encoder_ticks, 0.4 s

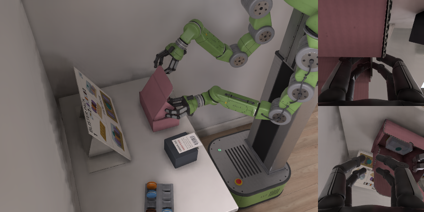R joints 9 -22 45 110 149 115 22, 524 -240 190, 65 2 -76, -30 92 -24, 24, tips 18 -20 147, 18 20 147, -18 20 147, -18 -20 147. L joints -44 -4 4 92 84 53 159, 570 -26 113, 100 2 -7, -2 100 0, 0, tips 18 7 145, 18 -6 144, -18 -6 144, -18 6 145. Torso joints 684. Base. Camera 935 898 1192, -23 -65 -72, -94 33 0
2154,1803,2566,3301,3741,3358,2302,24,18,-20,147,18,20,147,-18,20,147,-18,-20,147,1550,2001,2098,3095,3001,2653,3856,0,18,7,145,18,-6,144,-18,-6,144,-18,6,145,684,0,0,2048

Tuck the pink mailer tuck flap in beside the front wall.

2197,1868,2699,3141,3644,3539,1986,39,18,-28,147,18,28,147,-18,28,147,-18,-28,147,1551,2002,2097,3094,3001,2652,3858,0,19,-18,129,18,27,121,-18,27,122,-18,-29,119,684,0,0,2048
